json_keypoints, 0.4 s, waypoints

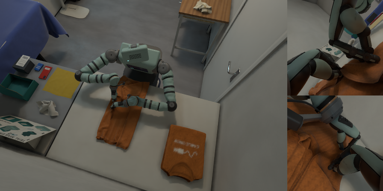R 464 -101 15, 5 1 -100, 99 15 5, 0, tips 10 44 101, 17 34 102, 1 41 105. L 545 -98 29, 32 -55 -77, -39 66 -64, 0, tips 14 -32 106, 18 -42 106, 7 -41 106. Base. Camera 936 275 1315, -40 -11 -91, -29 96 1
{"right": {"points": [458.6, -101.6, 135.2, 454.5, -102.3, 14.8, 474.2, -99.4, 15.8], "thumb": [10.4, 43.7, 100.8], "index": [17.1, 33.6, 102.1], "middle": [1.4, 41.4, 105.2]}, "left": {"points": [506.7, -31.1, 121.4, 541.5, -91.1, 22.9, 549.2, -104.3, 35.8], "thumb": [13.9, -31.7, 105.5], "index": [17.7, -42.4, 105.6], "middle": [6.6, -41.4, 106.5]}, "base": [0.0, 0.0, 0.000]}

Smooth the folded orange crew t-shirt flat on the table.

{"right": {"points": [458.4, -101.5, 134.4, 454.3, -102.1, 14.1, 474.0, -99.2, 15.0], "thumb": [15.0, 56.9, 93.7], "index": [14.6, 23.0, 95.9], "middle": [3.9, 33.3, 101.0]}, "left": {"points": [505.7, -14.3, 130.0, 540.9, -66.9, 27.6, 550.0, -80.3, 39.6], "thumb": [16.0, -60.3, 92.7], "index": [16.0, -24.0, 97.0], "middle": [3.9, -30.9, 100.6]}, "base": [0.2, 0.0, 0.000]}
